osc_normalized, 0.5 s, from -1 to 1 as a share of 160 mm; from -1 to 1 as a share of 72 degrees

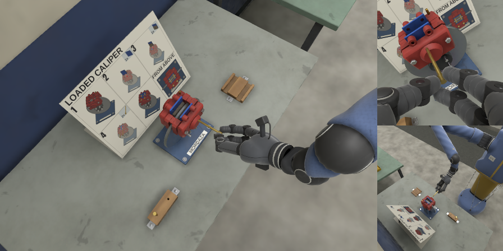R 748 -202 223, 76 6 -64, -29 -86 -43, 0, tips 0 -11 176, 15 12 178, -15 2 175. Base. Camera 636 44 926, 27 -27 -92, -73 -68 -1

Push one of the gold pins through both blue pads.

[0.056, -0.083, 0.009, -0.024, -0.010, 0.019, 0.99, 0.000, 0.000, 0.000, 0.000, 0.000, 0.000, 0.000, 0.000, 0.000, 0.000, 0.000, 0.000]
